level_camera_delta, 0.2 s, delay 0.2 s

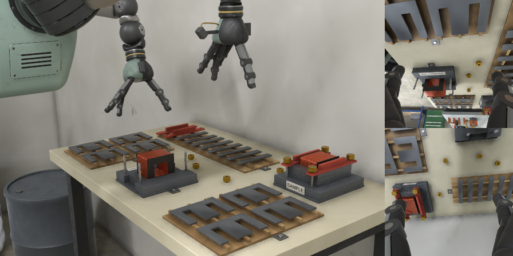R 90 210 1217, 0 100 0, -55 0 83, 126, tips 0 -76 145, 23 103 129, 0 74 147, -23 103 129. L -157 331 1436, 12 93 -34, 92 2 38, 126, tips 0 76 145, 23 -103 129, 0 -74 147, -23 -103 129. Base. Camera 470, -1 27 96, 100 3 0

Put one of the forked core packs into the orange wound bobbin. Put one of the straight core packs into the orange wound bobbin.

R500500500500500500500t500500500i500500500r500500500 L502504516515490510500t500500500i500500500r500500500 B500500500
